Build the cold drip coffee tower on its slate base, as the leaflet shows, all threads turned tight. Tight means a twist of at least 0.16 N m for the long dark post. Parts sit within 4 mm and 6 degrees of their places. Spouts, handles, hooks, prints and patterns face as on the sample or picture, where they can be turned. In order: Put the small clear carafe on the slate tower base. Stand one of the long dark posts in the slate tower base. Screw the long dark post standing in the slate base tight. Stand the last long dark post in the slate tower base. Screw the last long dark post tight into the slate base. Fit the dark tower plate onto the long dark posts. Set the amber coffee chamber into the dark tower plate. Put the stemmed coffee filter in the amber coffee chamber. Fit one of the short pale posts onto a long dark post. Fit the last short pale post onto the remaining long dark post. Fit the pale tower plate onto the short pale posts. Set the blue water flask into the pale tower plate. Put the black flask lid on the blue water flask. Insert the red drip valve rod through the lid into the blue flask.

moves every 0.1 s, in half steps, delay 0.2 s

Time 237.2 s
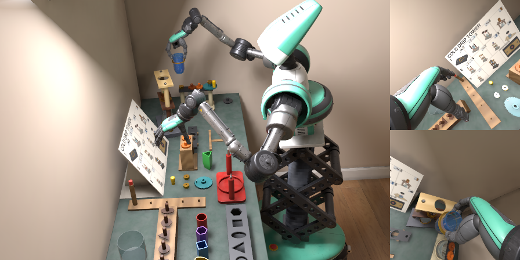C533 R457701737501600500401501515049t516513625i524577625m506578625r490543556l478542551e539709759 L461728587500600500598500480096t515512623i521394624m504394625r488393622l472396602e539729540

R426508483
R449512490
R474508497
R492502500501500502500
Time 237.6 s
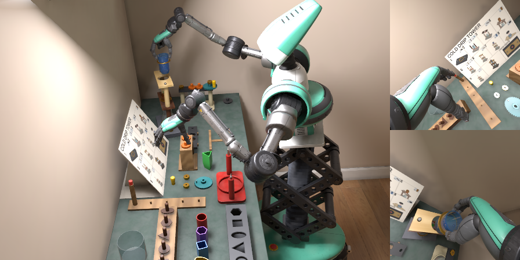C533 R441701733501600500400501510049t516513625i524577625m506578625r490543556l478542551e531702747 L460728586500600500598500480096t515512623i521394624m504394625r488393622l472396602e539729540

hold
R502500499
hold
hold
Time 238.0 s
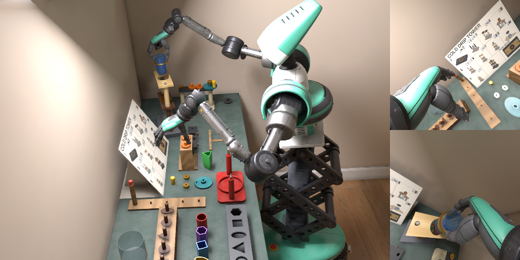C533 R440702733500600501400500510049t516513625i524577625m506578625r490543556l478542551e531702747 L460728587500600500598500480096t515512623i521394624m504394625r488393622l472396602e539729540

hold
R501502502
R502506501498500501500
R502508499
R502508499
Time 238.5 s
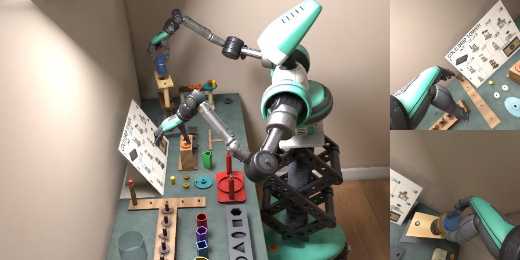C533 R440702733500600501400500510049t516513625i524577625m506578625r490543556l478542551e531703747 L460728587500600500598500480096t515512623i521394624m504394625r488393622l472396602e539729540

R502508499498500501500
R504510499
R504510499
R502510499
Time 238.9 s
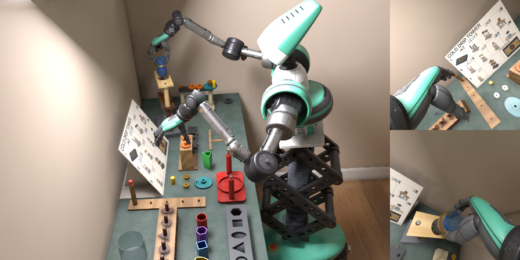C533 R440704733500600499400500510049t516513625i524577625m506578625r490543556l478542551e531705749 L460728587500600500598500480096t515512623i521394624m504394625r488393622l472396602e539729540

R500510500
R500510500
R500510500
R502510499
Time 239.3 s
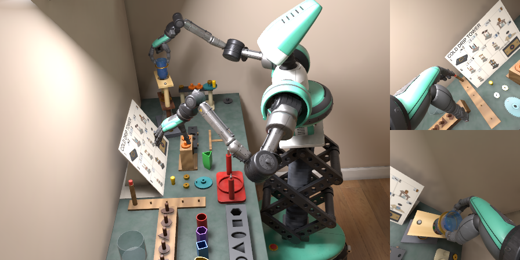C533 R440707733500600499400500510049t516513625i524577625m506578625r490543556l478542551e532707749 L460728587500600500598500480096t515512623i521394624m504394625r488393622l472396602e539729540

R502510499
R502508501
R501510502
R500508500
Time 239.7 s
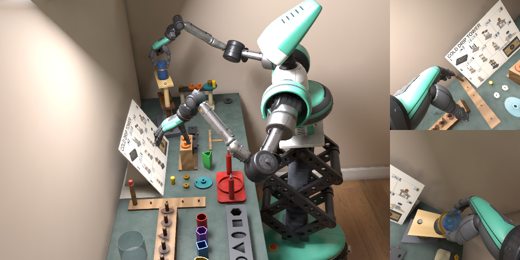C533 R440710733500600499400500510049t516513625i524577625m506578625r490543556l478542551e532709750 L460728587500600500598500480096t515512623i521394624m504394625r488393622l472396602e539729540

hold
hold
hold
hold
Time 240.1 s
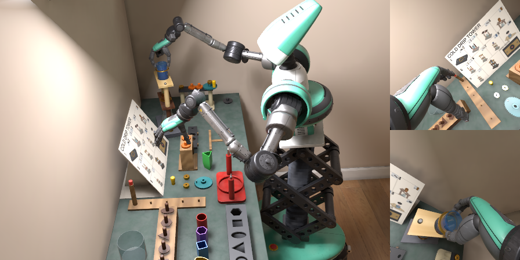C533 R440711733500600499400500510049t516513625i524577625m506578625r490543556l478542551e532710750 L460728587500600500598500480096t515512623i521394624m504394625r488393622l472396602e539729540

R502516499
R502534499
R500544500
R500542500e510522514
R500532500
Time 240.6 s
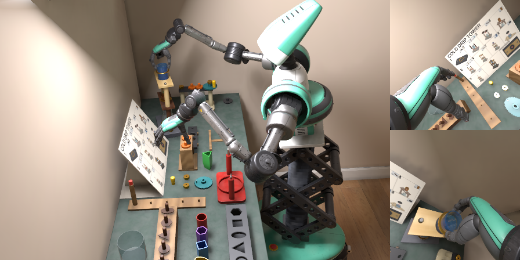C533 R441716733500600499400500510049t516513625i524577625m506578625r490543556l478542551e534714752 L460728587500600500598500480096t515512623i521394624m504394625r488393622l472396602e539729540

R502518499
R502512499
R502510499
R500506500
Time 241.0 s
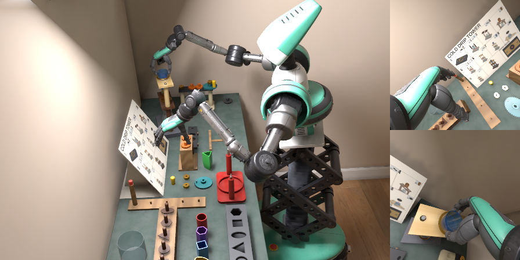C533 R440722733500600499400500510049t516513625i524577625m506578625r490543556l478542551e535716753 L460728587500600500598500480096t515512623i521394624m504394625r488393622l472396602e539729540

hold
R500504500
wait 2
R500502500
R501500502t500514498i499493499m500493499
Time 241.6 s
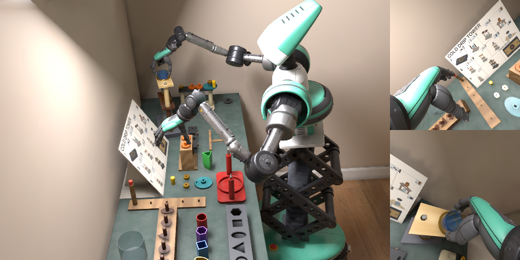C533 R440723733500600499400500510049t516513625i524577625m506578625r490543556l478542551e535717753 L461728587500600500598500480096t515512623i521394624m504394625r488393622l472396602e539729540

Rt500505500i500498500m500498500
Rt500499500i500501500m500501500
Rt500499500i500501500m500501500
Rt500498500i500502500m500502500
Rt500498500i500502500m500502500
Rt500495500i500506500m500506500r500499501l500499501
Rt500494500i500509500m500509500r500499502l500500503
Rm500507500r500498506l500499504
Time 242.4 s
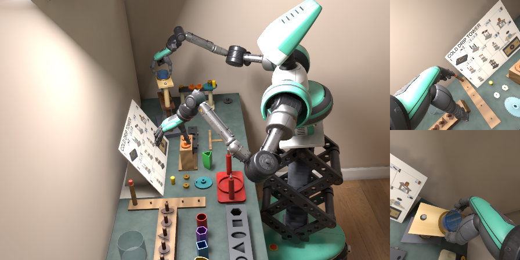C533 R440723733500600499400500510056t516510625i524581625m507581625r490543556l478542551e535717753 L460728587500600500598500480096t515512623i521394624m504394625r488393622l472396602e539729540

Rr500499504l501497504
R500496500i499501500r500499507l501498504
R500480500l501499504
R504462501500504500500t500502500i500497500m500497500
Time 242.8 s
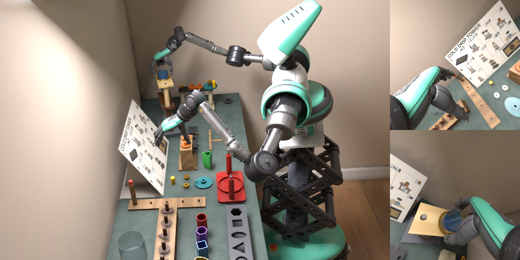C533 R440723733500600499400500510069t515505625i524589625m507589625r490541562l479539556e535717753 L460728587500600500598500480096t515512623i521394624m504394625r488393622l472396602e539729540

R522446504500516500500t500508500i500491500m500492500r500500502l500500502
R543442512500528500500t500511500i500488500m500488500
R568446523500534500500t499511500i500488500m500488500
R585458531500536500500t499510500i500493500m500493500
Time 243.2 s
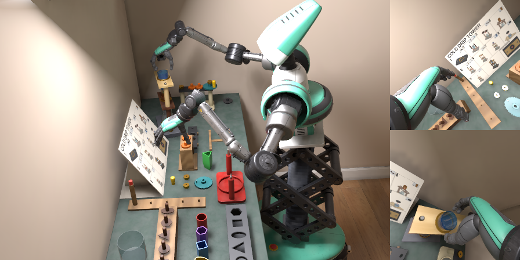C533 R445713734500600499402500521055t516511625i524581625m507581625r490541566l478539560e535712754 L460728586500600500598500480096t515512623i521394624m504394625r488393622l472396602e539729540

R592472541500536500500t500508500i500495500m500495500e542498548
R594482547499536498500t500503500i500496500m500496500e555488556
R593492551499536498500t500499500i500499500m500499500e567474561
R590500556499536498500t500505499i500497499m500497499r500500499l501500499e580466563
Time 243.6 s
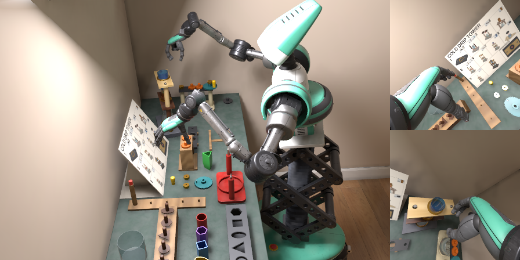C533 R461706741498600499410499543037t515521625i524573625m507573625r490541566l478539560e541712761 L460728587500600500598500480096t515512623i521394624m504394625r488393622l472396602e539729540

R588506561499536496500t500502500i500499500m500499500r500499500l501500500e586466557
R583514565499536496500t500505499i500498500m500497499r500500499e588470548
R577524568499536498500t500499500i500501500m500501500r500500501
R574534571499536498500t500499500r499500500
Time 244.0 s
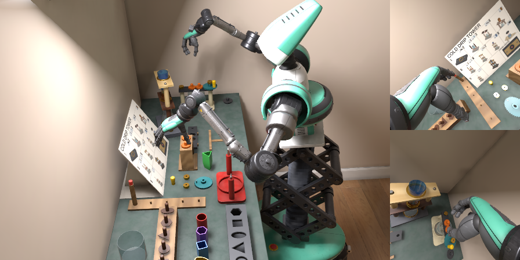C533 R482707754499600499426500568032t515524624i524570625m507570625r490540566l479539559e562705776 L460728587500600500598500480096t515512623i521394624m504394625r488393622l472396602e539729540

R566542572499534498500i500501500r499500500
R559550570499532498500r500500499
R554558567499530498500r501500500
R549566565501526498500
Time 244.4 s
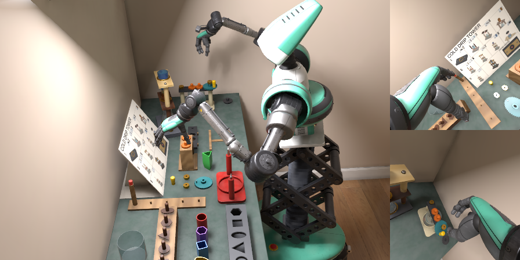C533 R497716770499600499446500584033t515523624i524571625m507571625r490540566l479539560e579707782 L460728587500600500598500480096t515512623i521394624m504394625r488393622l472396602e539729540

R543574558502522499500
R539580553500518500500
R535586548499514498500
R534590542499510498500
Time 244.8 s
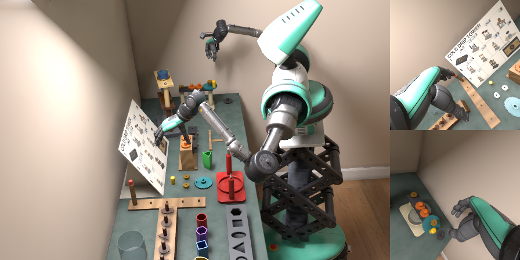C533 R505730781499600499460500592033t515523624i524571625m507571625r491540566l479539560e591708784 L461728587500600500598500480096t515512623i521394624m504394625r488393622l472396602e539729540

R532594536
R530594531
R530596524
R529598518502496501500
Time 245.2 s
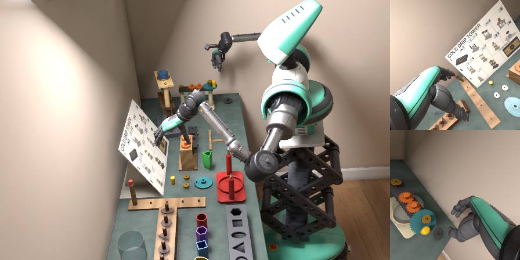C533 R513752791500600499466501594033t515523624i524571625m507571625r491540566l479539560e607706783 L461728587500600500598500480096t515512623i521394624m504394625r488393622l472396602e539729540

R529600512502490501500e527496494
R530598510500488500500e524502495
R529596506500484500500e515498495
R525590501500480500500
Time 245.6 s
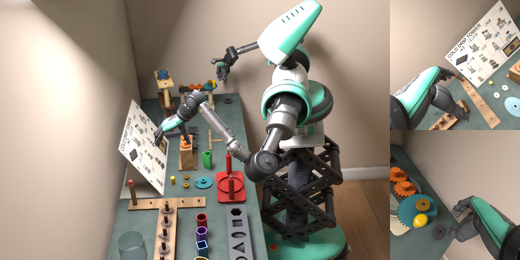C533 R519772794500600500461500592033t515523624i524571625m507571625r491540566l479539560e611705782 L461728587500600500598500480096t515512623i521394624m504394625r488393622l472396602e539729540

R522572497500480500500
R512542498500484500500
R504520499
R502506499500498500500
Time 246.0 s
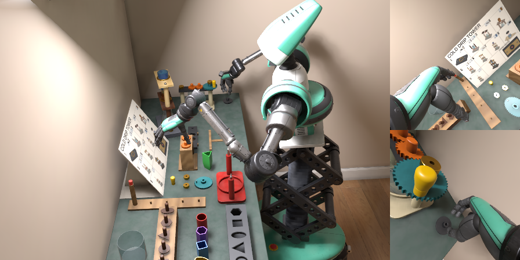C533 R523789794500600500449501586033t515523624i524571625m507571625r491540566l479539560e614704781 L461728587500600500598500480096t515512623i521394624m504394625r488393622l472396602e539729540

hold
hold
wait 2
R499516498
R499532496501500502500t500503500i500498500m500498500
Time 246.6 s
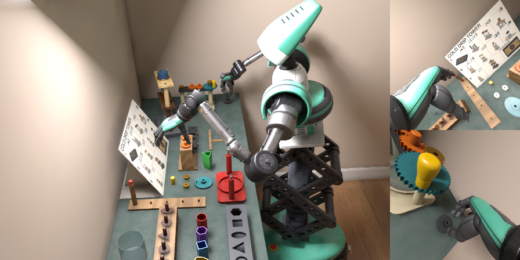C533 R524790794500600500447501585033t515523624i524571625m507571625r491540566l479539560e614704781 L461728587500600500598500480096t515512623i521394624m504394625r488393622l472396602e539729540

R499538496i500499500m500499500
R499532498t501508498i500497499m500497499r499500498l500500498
R500518500t500501500i500501500m500500501r499500500l499500500
R500506500t500505499i500497500m500497500r500500499l500500499
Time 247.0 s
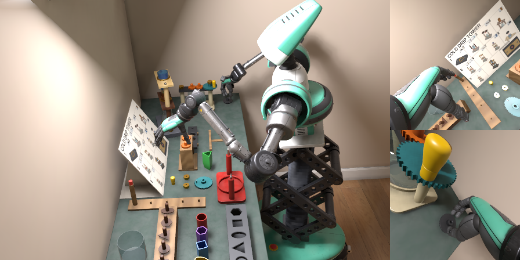C533 R523797793500600500447500585029t515525624i524570625m507570625r491540566l479539560e611707782 L460728587500600500598500480096t515512623i521394624m504394625r488393622l472396602e539729540

Rt499497501i500500501m500499501r500500501l500500501
Rt500501500m500498499
Rt500506499i500497500m500496499r500500499l500501499
Rt500503500i500495500m500495500r500500501l501500500
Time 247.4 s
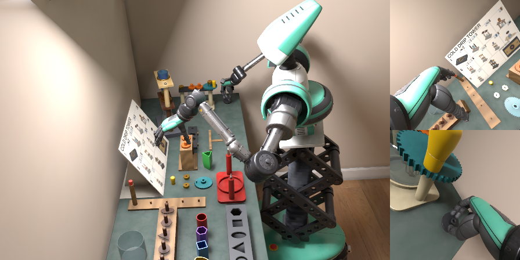C533 R523798793499600500447500585025t515528624i524568625m506568625r490540566l479539559e611707782 L461728587500600500598500480096t515512623i521394624m504394625r488393622l472396602e539729540

Rt500507501i500490500m500491501
Rt500501500i500498499m499500500r500500501l500500501
Rt501510497i499495498m500496498r500500498l500500498
Rt501515495i499494498m500494497r500500497
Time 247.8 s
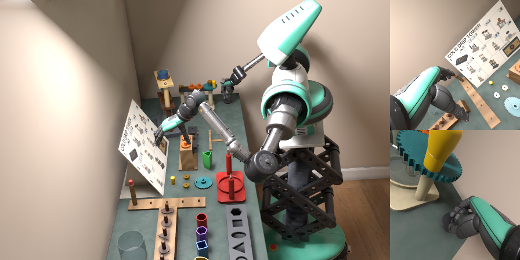C533 R523798793499600500447500585013t515533624i524561625m506561626r490540566l479539559e611707782 L461728587500600500598500480096t515512623i521394624m504394625r488393622l472396602e539729540

Ri499493498m500492497r500500497l501500497
Rt500509497i499495498m499493497r500500497l501501497
Rt500506498i499497499m499494498r500500497
Rr500500497l500500498
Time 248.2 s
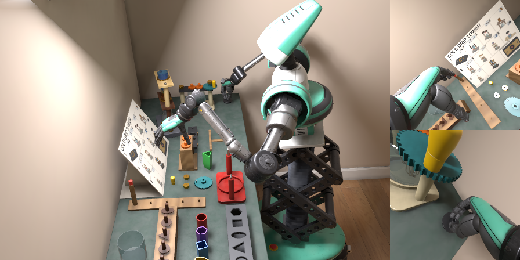C533 R523798793499600500447500585009t516536623i523559624m506562625r490540563l479539556e611707782 L461728587500600500598500480096t515512623i521394624m504394625r488393622l472396602e539729540

Rt500507498m500495498r500500497l500500498
Rt500508498l500500498
R500496500r500501497l500501498
R500478500500504500500
